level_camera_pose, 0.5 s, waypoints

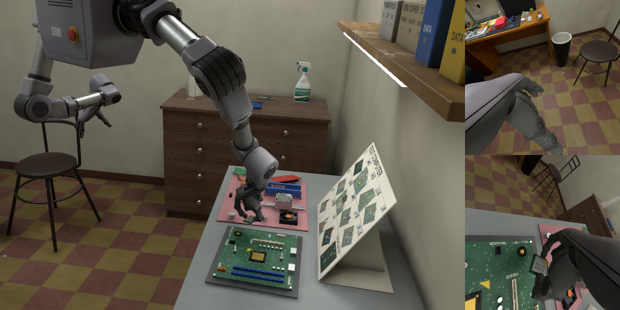R 87 649 1075, 29 96 -6, -52 21 83, 19, tips 15 22 109, 23 68 109, 5 45 64, -12 42 57, -28 39 52. L -557 574 1642, 22 92 32, 95 -27 13, 96, tips 15 12 123, 26 -105 124, 5 -106 125, -16 -106 122, -40 -102 103. Base. Camera 713, 2 38 93, 100 -4 0
R522662519529596494448521583019t500500500i500500500m500500500r500500500l500500500 L361644660522592532595473513096t500500500i500500500m500500500r500500500l500500500 B500500500

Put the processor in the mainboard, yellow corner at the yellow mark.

R524665500511599500417510554004t500504499i499496499 L361644661
